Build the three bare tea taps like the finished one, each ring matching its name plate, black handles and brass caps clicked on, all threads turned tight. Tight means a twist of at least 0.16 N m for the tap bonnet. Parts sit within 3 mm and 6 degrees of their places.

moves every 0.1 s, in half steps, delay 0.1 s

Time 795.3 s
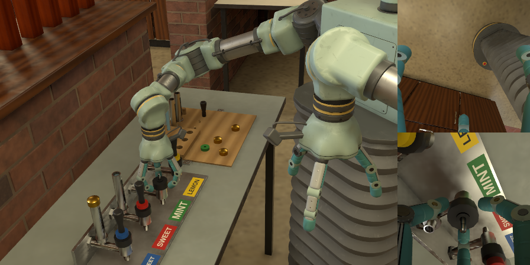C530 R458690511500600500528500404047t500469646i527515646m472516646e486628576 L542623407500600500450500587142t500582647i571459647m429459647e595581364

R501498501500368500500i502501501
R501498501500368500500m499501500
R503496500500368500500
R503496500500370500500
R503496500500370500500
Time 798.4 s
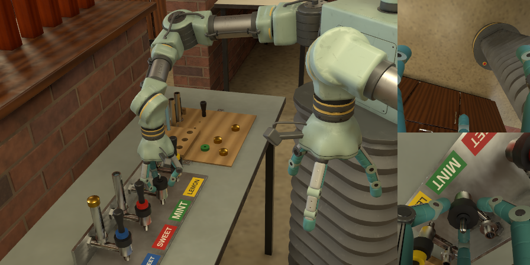C530 R458690511500600500401500510042t500471646i525514647m475515646e479604573 L542623407500600500450500587142t500582647i571459647m429459647e595581364

R501498501500588500500t500499500i499499500m500499500
R503498503500618500500t500509497i487493495m513491495
R503498503500628500500t500517493i477487488m523486488
R504498501500630500500t500518492i476487487m523486488
R503498500500632500500t500518492i476488487
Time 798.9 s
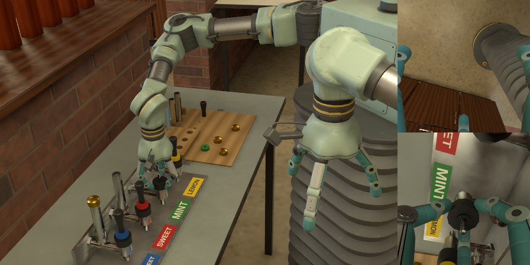C530 R458690511500600500424500565036t500474646i522512646m478514646e480607574 L542623407500600500450500587142t500582647i571459647m429459647e595581364

R503496500500632500500i476488486m522486487
R503496500500632500500t500519491i474487484m524485486
R504496501501632501500t500521490i471485482m527483483
R503496500501632501500t500523489i470484481m528482482
R503496500500632500500t500524488i469484480m529482481
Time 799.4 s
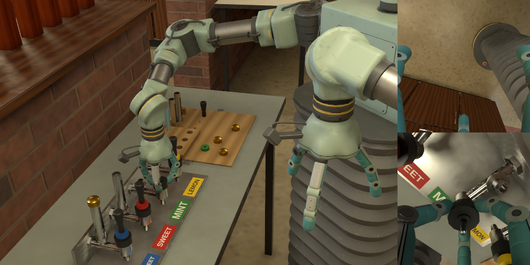C530 R458690511500600500510500600034t500475645i522511646m478514646e481612575 L542623407500600500450500587142t500582647i571459647m429459647e595581364

R503496500500632500500
R503496500500632500500
R504496498500632500500
R504496498500630500500
R504496498500630500500
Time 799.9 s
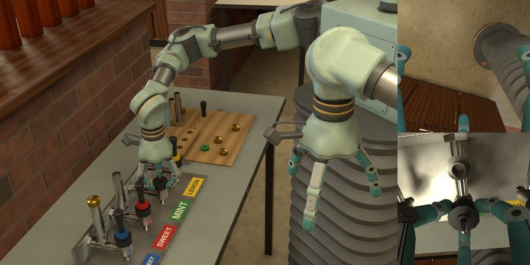C530 R458690511500600500588500548034t500475645i522511646m478514646e482617576 L542623407500600500450500587142t500582647i571459647m429459647e595581364

R504496498500630500500
R504496498501632501500
R503496497501632501500
R503496497500632500500
R501496499499632501500
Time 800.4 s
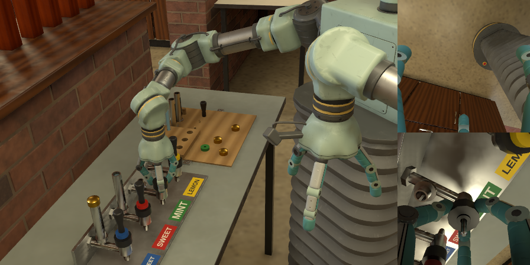C530 R458690511500600500590500456034t500475645i522511646m478514646e484623576 L542623407500600500450500587142t500582647i571459647m429459647e595581364

R501496499499632501500
R501496499500632500500
R501496499500632500500
R501496499500630500500
R501496499500624500500
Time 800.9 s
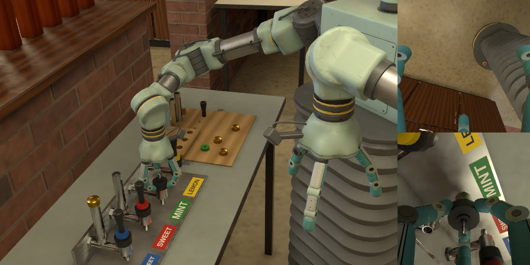C530 R458690511500600500514500401034t500475645i522511646m478514646e486629576 L542623407500600500450500587142t500582647i571459647m429459647e595581364

R501496499500588500500
R500496500500548500500
hold
hold
hold
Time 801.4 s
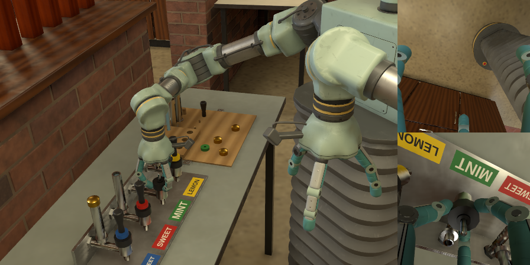C530 R458690511501600500457500410034t500475645i522511646m478514645e488633575 L542623407500600500450500587142t500582647i571459647m429459647e595581364

R500496500500496503500t500518492i475488486m522485487
R500496500500492503500t500506498i491495497m508495497
R500494500499490501500t500499500i501500500m500501500
R501494501500482500500t500498500i502501500m499501500
R501496501500448500500t500498500i503502500m498502500
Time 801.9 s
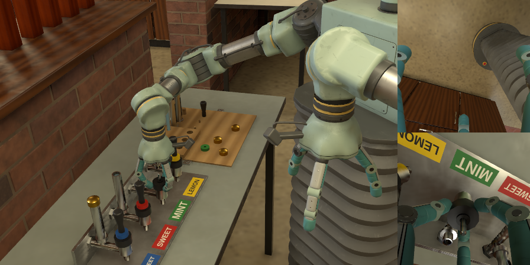C530 R458690511500600500460500408038t500473646i523512647m477514646e488633575 L542623407500600500450500587142t500582647i571459647m429459647e595581364

R501496501500406500500t500497500i503502500m497502500
R503496500500376500500t500495500i505504500m496503500
R503496500500364500500t500495500i504503500m496502500
R503498500500362500500t500497500
R503498503500360500500
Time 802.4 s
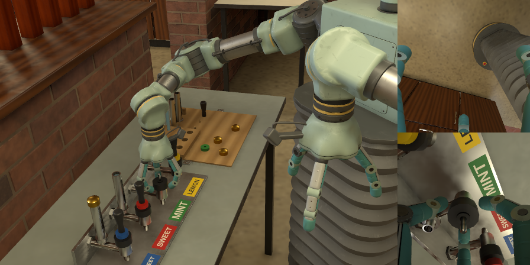C530 R458690511500600500532500405049t500467646i528516647m473517646e486628576 L542623407500600500450500587142t500582647i571459647m429459647e595581364

R501498501500360500500m499500501
R501496501500360500500
R503496500500360500500
R503496500500362500500
R503498500500362500500
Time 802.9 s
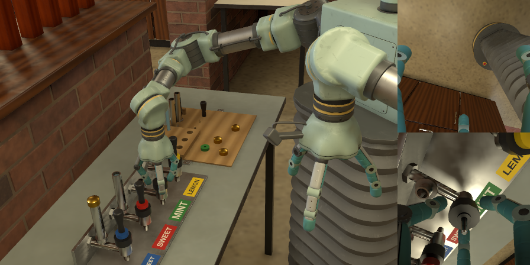C530 R458690511500600500598500478051t500466646i529516647m471517647e484622576 L542623407500600500450500587142t500582647i571459647m429459647e595581364

R503498500500362500500
R501498501500360500500
R501496501500360500500
R501496501500360500500
R501496501500362500500
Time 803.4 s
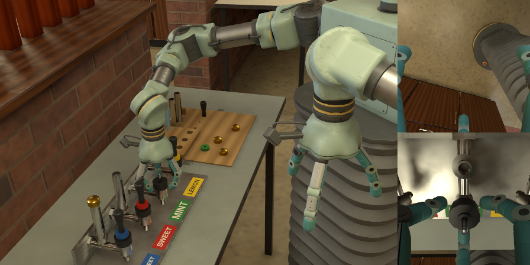C530 R458690511500600500570500572051t500466646i529516647m471517647e482616576 L542623407500600500450500587142t500582647i571459647m429459647e595581364

R503496500500360500500
R503496500500360500500
R503496500500360500500
R503498500499362499500
R503498500499362499500
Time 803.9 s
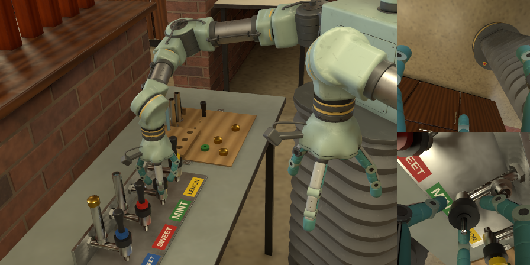C530 R458690511500600500475500597051t500466646i529516647m471517647e480610575 L542623407500600500450500587142t500582647i571459647m429459647e595581364

R501496501500362500500
R501496501500360500500
R501496501500360500500
R503498500500360500500
R503498500500368500500
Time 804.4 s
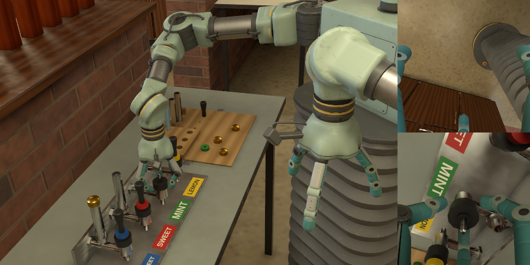C530 R458690511500600500404500529051t500466646i529516647m471517647e479606574 L542623407500600500450500587142t500582647i571459647m429459647e595581364

R503498500500406500500
R503496500500450500500
R501496501
hold
hold
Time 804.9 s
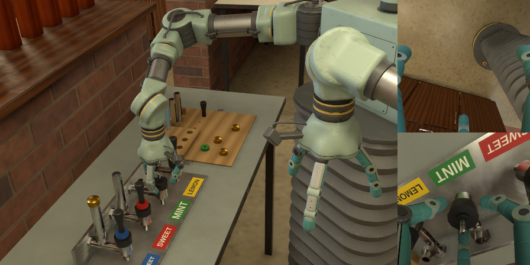C530 R458690511500600500403500477051t500466646i529516647m471517647e479603573 L542623407500600500450500587142t500582647i571459647m429459647e595581364

hold
hold
hold
R503498503
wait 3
R503498500500502500500t500503501i496498500m504497500
R503498500500506500500t500504501m505497500
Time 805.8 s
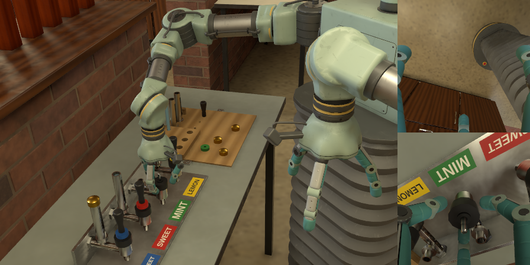C530 R458690511500600500403500478051t500466646i529516647m471517647e479603573 L542623407500600500450500587142t500582647i571459647m429459647e595581364

R503498500500508500500i496498500
R503498500500516500500t500505500i496498500m505497500
R503498500500550500500t500506500i496498500m505497500
R501498501500590500500t500506500i496498500m505497500
R501498501500620500500t500501500i499500500m502499499
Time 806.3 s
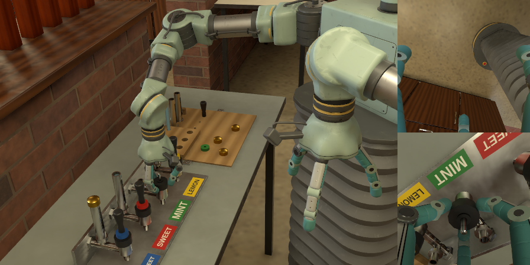C530 R458690511500600500400500495038t500473647i524513647m477514647e479604573 L542623407500600500450500587142t500582647i571459647m429459647e595581364

R501500501500632500500t500510495i487493494m514491493
R503500500500634500500t500520490i475487486m525484485
R503498500500634500500t500524488i471484483m529482482
R503496500501634501500t500519492i476488488m523485487
R501496501501634501500
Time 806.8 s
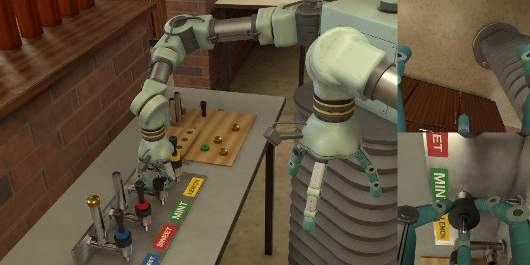C530 R458690511501600500438500579034t500475646i523512646m479513646e480608574 L542623407500600500450500587142t500582647i571459647m429459647e595581364

R501496501501636501500
R501496501499636501500
R501498501499636501500
R501498501499634501500
R501496501500634500500
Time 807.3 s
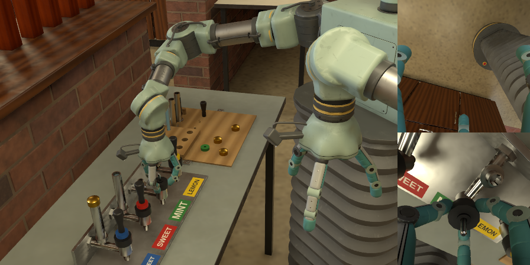C530 R458690511500600500532500595035t500475646i522512646m479513646e481613576 L542623407500600500450500587142t500582647i571459647m429459647e595581364

R501496501500634500500
R501498501500634500500
R501498501500634500500
R501496501500634500500
R501496501500636500500m523485487
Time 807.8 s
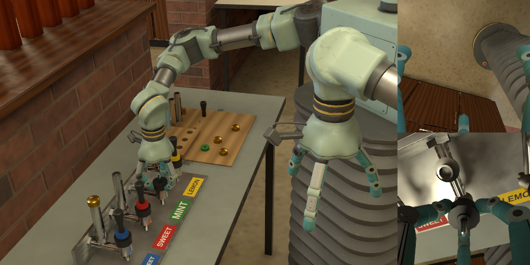C530 R458691511500600500597500526035t500475646i522512646m478513646e483618577 L542623407500600500450500587142t500582647i571459647m429459647e595581364

R501498501500636500500t500520491i475487487m525484486
R501498501500636500500t500518492i477488488m523485487
R503498500500634500500
R503498500500634500500
R503498500500634500500
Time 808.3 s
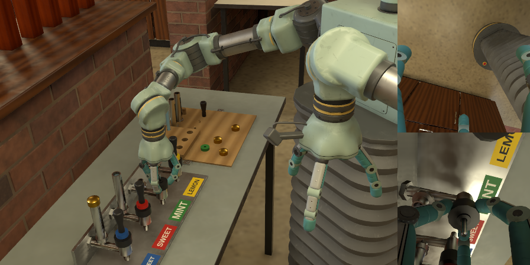C530 R458691511500600500574500433035t500475646i522513646m478513646e485624577 L542623407500600500450500587142t500582647i571459647m429459647e595581364

R503498500500634500500
R501496501500634500500
R501498501500628500500
R503498500500592500500t500520491i475488487m524483486
Rt500522490i470487484m526480483
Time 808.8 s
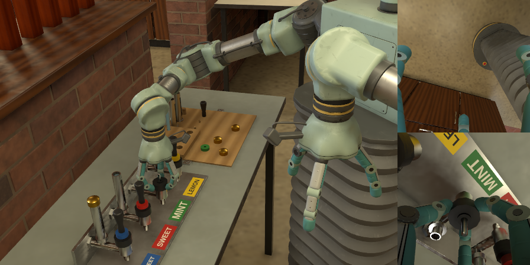C530 R458691511500600500488500401035t500475646i524511646m480515646e487631576 L542623407500600500450500587142t500582647i571459647m429459647e595581364

R504496501t500525488i466487481m527478481
Rt500526487i465487479m528477479
hold
R504496501500506500500t500529484i461485474m532474474
R504496501500526500500t500532481i458483470m534472470
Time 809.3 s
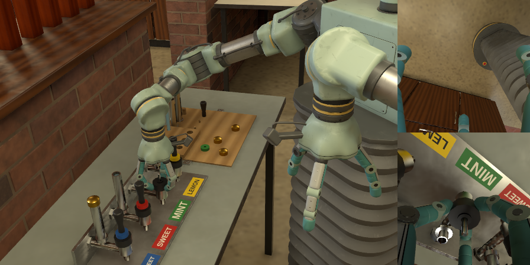C530 R458691511500600500476500403034t500475646i524511646m481515646e487632576 L541623407500600500450500587142t500582647i571459647m429459647e595581364

R506496500500550500500m535472469
R504496498500566500500i457483469m534471469
R506496500500570500500i455486469m532469470
R506496497500554500500i453489469m529466470
Ri454492470m529463469
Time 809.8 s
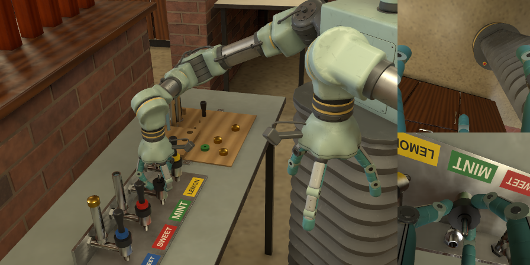C530 R458691511500600500443500418034t500476645i525504645m485521645e488634575 L542623407500600500450500587142t500582647i571459647m429459647e595581364

Rt501531482i454495471m527460469
Rt501532481i454497471m526458468
Rt501532481i454498471m526457468
Rt501532481i453499471m525456468
Rt501532481i453500471
Rt501517492i471497486m523474482
R500492500t500501500i500499500m501500500
Rt500499500i501501500m499501500
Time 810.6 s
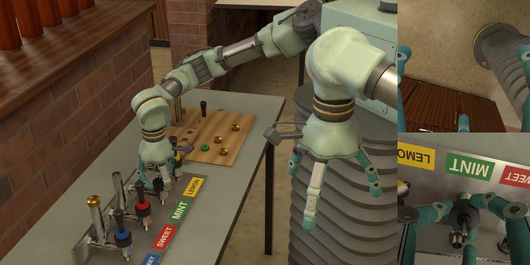C530 R458691511500600500438500422034t500475645i525503645m486521645e489635575 L542623407500600500450500587142t500582647i571459647m429459647e595581364

R503490500t500498500i501502500m497501500
R503486500t500497500i501503500m496501500
R503474500t500492500i505507500m489502500
R503462500t500490500i506511501m487498501
R503448500t500494500i503511501m489496501
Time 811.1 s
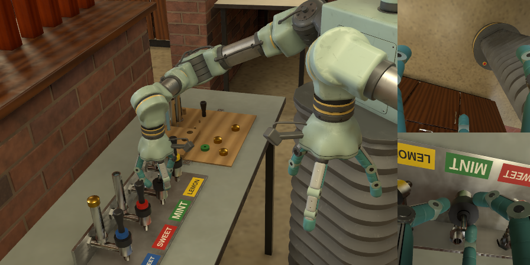C530 R458688511500600500436500423047t500469646i530507645m479524646e488634575 L542623407500600500450500587142t500582647i571459647m429459647e595581364

R503444503i500508501m493495501
R503450503
R503464503i499502500m498498500
hold
hold
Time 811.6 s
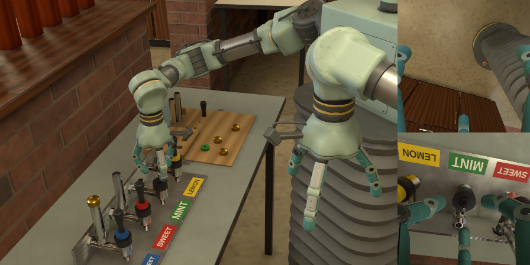C530 R458679511500600500436500423055t500464646i531517647m470518647e486629576 L542623407500600500450500587142t500582647i571459647m429459647e595581364

R503496500i500501500
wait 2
Rt500498501i502501501m498501501
Rt500487504i512507503m488506503
Rt500471504i526515503m474515503
Rt500464501i535520500m465520500
Rt500468497i530518497m470518497
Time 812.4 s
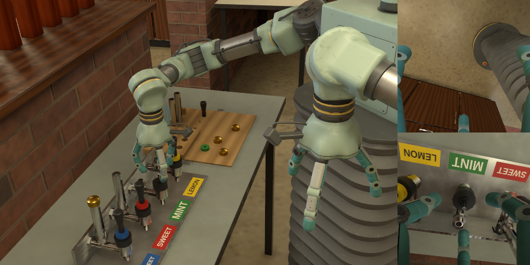C530 R458678511500600500436500423079t500452650i541523650m459523650e486628576 L542623407500600500450500587142t500582647i571459647m429459647e595581364

Rt500480496
Rt500490497
hold
Rt500498500
Rt500499500m499500500
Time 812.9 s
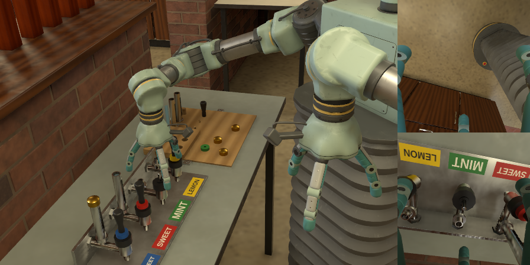C530 R458678511500600500436500423142t500419647i570541647m430541647e486628576 L542623407500600500450500587142t500582647i571459647m429459647e595581364

hold
R503488503500498500500t500512500i493496500m507495500
R506468508500492500500i490494500m511494500
R512444517500484500500t500511500i490494500
R521420525500472500500t500507499i491495499m509495499
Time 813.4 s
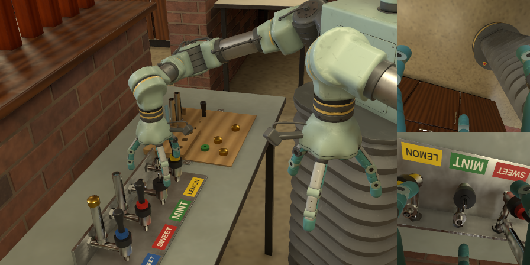C530 R459676512500600500438500421128t500429647i563537647m437536647e486628576 L542623407500600500450500587142t500582647i571459647m429459647e595581364

R526418533500464500500t500506500i491494500m509494500
R532430539500458500500t500505500i490494500m510494500
R534454543500454500500t500506500i490494500m510494500
R534476546500452500500t500507500i490494500m510494500
R534490546500452500500t500508500i490494500m510494500
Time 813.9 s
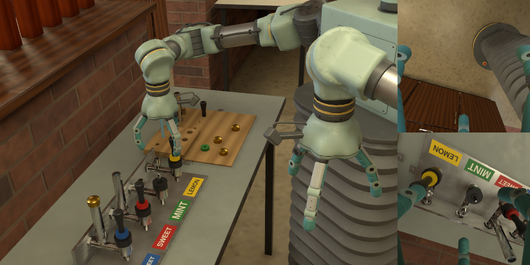C530 R464662519500600500463500407101t500438647i549528647m451528647e486617584 L542623407500600500450500587142t500582647i571459647m429459647e595581364

R534498543500452500500t500508500i490494499m510494499
R534500543500452500500t500508500i490494495m510494495
R534502543501452499500t500508500i490494491m510494491
R535502544501452499500t500508500i488493487m512493487
R534502543500452500500t500511496i490494490m510494490
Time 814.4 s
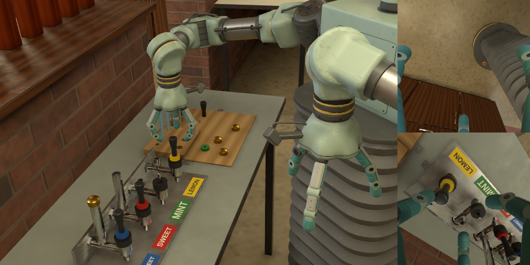C530 R470662529500600500498500400069t500450647i533519641m467519641e491614594 L542623407500600500450500587142t500582647i571459647m429459647e595581364

R535502544500452500500t500512492i496498494m504498494
R535504544500452500500t500512489i497499498m503499498
R535504544500452500500t500512489
R534504543500454500500t500509496i496497498m504497498
R534510543500454500500t500508500i486492493m514492493
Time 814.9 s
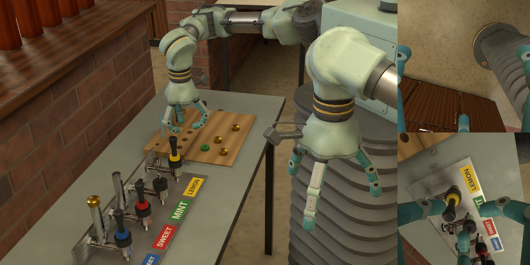C530 R477663538500600500533500406045t500468635i526515633m474515633e497610604 L542623407500600500450500587142t500582647i571459647m429459647e595581364

R534518543501452499500t500496503i500500501m500500501
R535528544501452499500t500499498i503502502m497502502
R534536543500452500500t500499497
R534542543500452500500
R534544543500452500500
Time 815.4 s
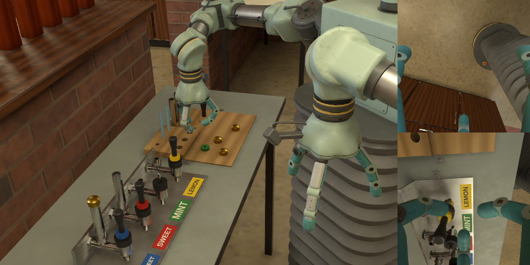C530 R484669548500600500564500423041t500470634i524514633m476514633e506606613 L542623407500600500450500587142t500582647i571459647m429459647e595581364

R535544544500452500500t500501499
R535544544500454500500
R535546544500454500500
R534546543500452500500
R534546543500452500500
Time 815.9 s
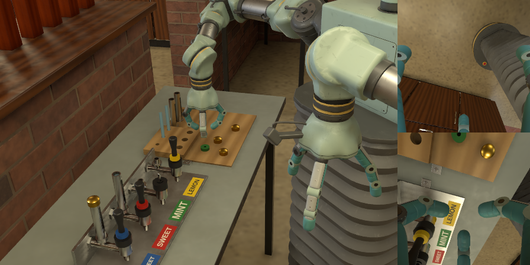C530 R491679557500600500586500449042t500471632i525514633m475514633e513601620 L542623407500600500450500587142t500582647i571459647m429459647e595581364

R534546543500452500500
R534546543500452500500
R534546543500452500500
R534548543500452500500
R535548544500452500500
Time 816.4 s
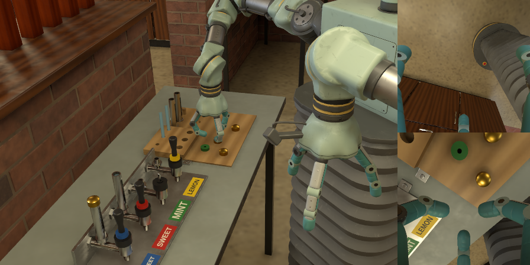C530 R497690566500600500599500483042t500471632i525515633m475514633e518596623 L542623407500600500450500587142t500582647i571459647m429459647e595581364

R535546541500456500500
R531542537500458500500
R525540529499468501500
R516538518499478501500
R510532510
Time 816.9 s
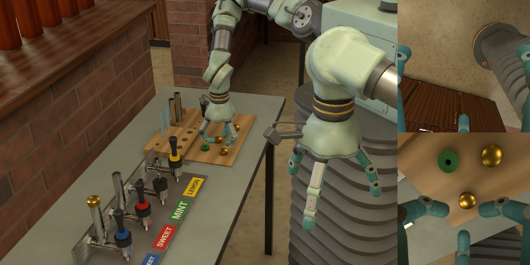C530 R503700575500600500599500514042t500471632i525515633m475514633e520594625 L542623407500600500450500587142t500582647i571459647m429459647e595581364

R506518503500496500500
hold
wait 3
R501498499
R501506499
R503518497
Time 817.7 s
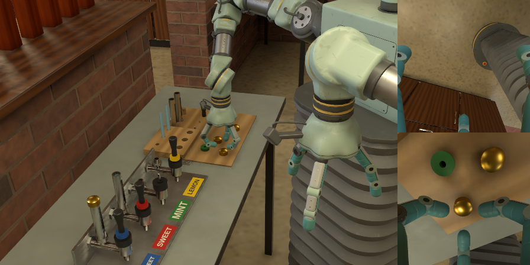C530 R504703575500600500599500517042t500471632i525515633m475514633e520596624 L542623407500600500450500587142t500582647i571459647m429459647e595581364

R504532498
R503542497
R501538499
R503524500
hold
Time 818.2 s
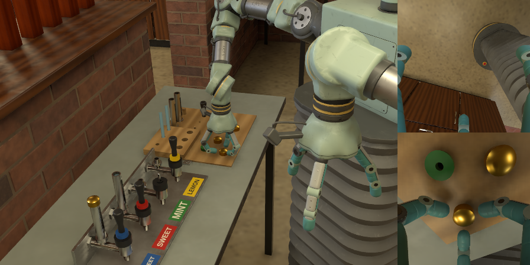C530 R504710575500600500599500517042t500471632i525515633m475514633e518601623 L542623407500600500450500587142t500582647i571459647m429459647e595581364

hold
hold
Rt500505500i496498500m504498500
Rm504497500
Rt500505500i496497500m504497500
Rt500503500i496497500m504497500
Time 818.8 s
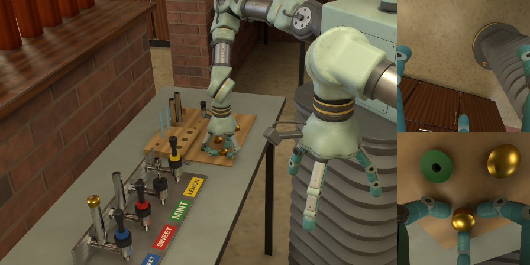C530 R504712575500600500599500517036t500475632i523513633m477513633e517602623 L542623407500600500450500587142t500582647i571459647m429459647e595581364

Rt500503500i496497500m505498500
Ri496498500m505498500
Rt500503500i495498500m505498500
Rt500499499i499500499m501499499
Rt500502498i495497497m505497497
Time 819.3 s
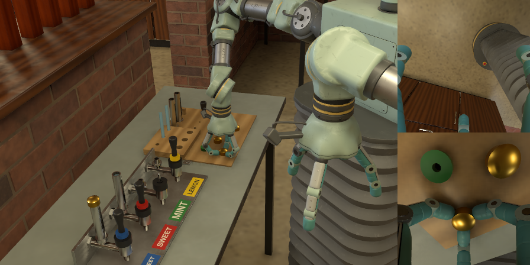C530 R504712575500600500599500517026t500478633i518510633m482510633e517602623 L542623407500600500450500587142t500582647i571459647m429459647e595581364

Rt500505496i491495494m509495494
R501494499t500508496i489494493m511494493
R498478496i490495494
R494458489t500506497
R481436474499498501500
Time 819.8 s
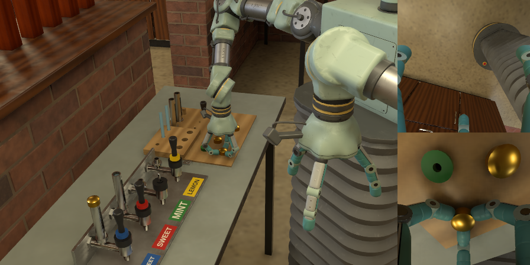C530 R503711575500600500599500516024t500479631i517509632m483509632e517602623 L541623407500600500450500587142t500582647i571459647m429459647e595581364

R468420458497496503500
R455406443496494502500
R447398436496492502500
R446394432496492502500
R447392431496492502500
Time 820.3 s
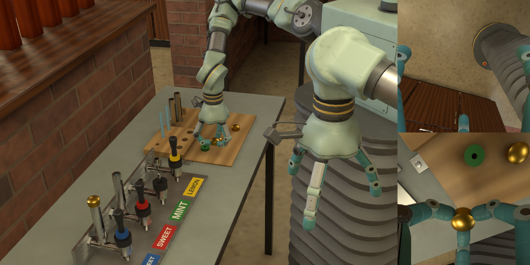C530 R496695566499600498598501519024t500479631i517509632m483509632e518598623 L542623407500600500450500587142t500582647i571459647m429459647e595581365

R446392432494494503500
R444394431494494503500
R443398429494494503500
R440408424496492502500e435532450
R431430416494492503500
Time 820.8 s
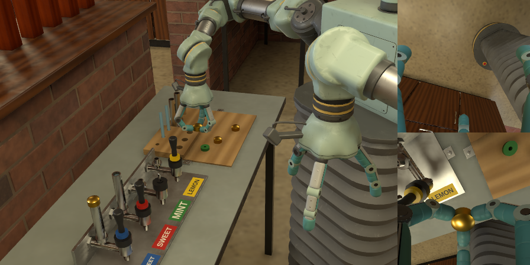C530 R484672551498600494597504524024t500479631i517509632m483509632e512601619 L542623407500600500450500587142t500582647i571459647m429459647e595581364

R421454406494490503500
R416472399493490504500
R416480396493490504500
R416482396493490504500
R416484396493490504500
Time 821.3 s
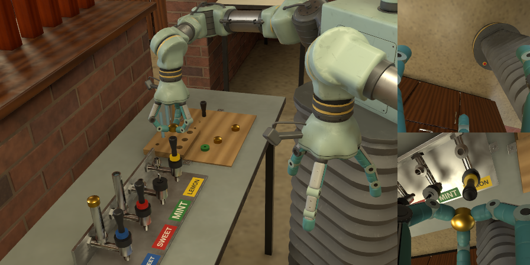C530 R467662531497599489595507531024t500479631i517509632m483509632e496609603 L541623407500600500450500587142t500582647i571459647m429459647e595581364

R415486398492490506500
R414488396492490506500
R414490396493492507500
R415492398493492507500
R422492405495492506500
